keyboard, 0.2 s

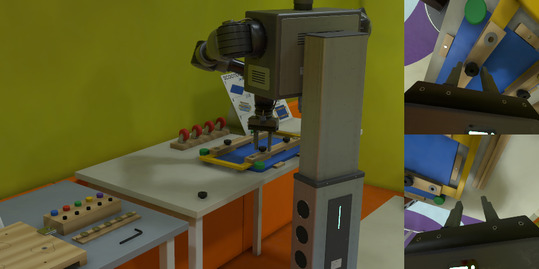R 434 585 2453, 0 100 0, 6 0 100, 43. L 235 665 2134, 0 100 0, -93 0 36, 42. Base. Camera 727, 0 28 96, 100 0 0

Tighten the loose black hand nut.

L> a1 e25 x19
